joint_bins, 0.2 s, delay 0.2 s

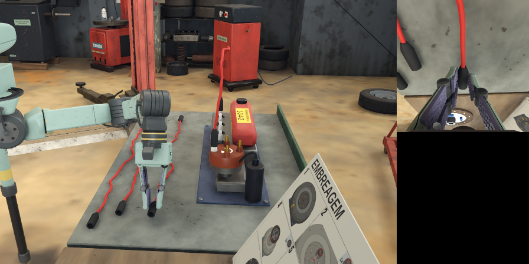R joints -30 89 69 98 -99 -91 -157, 715 -234 50, 1 -36 -93, 100 -3 2, 17. Torso joints 605. Base. Camera 869 -1044 573, -5 92 -38, 100 6 1

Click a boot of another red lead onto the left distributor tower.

128 128 127 129 131 126 130 0 128 128 128 128
